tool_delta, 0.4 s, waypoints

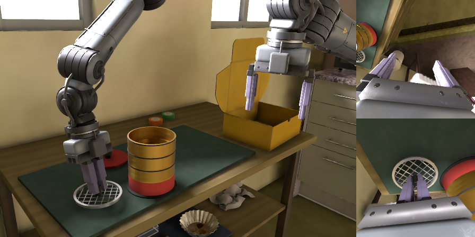R -177 394 635, 20 97 -16, 62 0 79, 14. L 206 180 606, 0 100 0, 89 0 -45, 94. Camera 444, 1 33 94, 100 -3 0

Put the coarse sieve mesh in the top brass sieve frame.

R466507379500500500486 L500499500500500500500
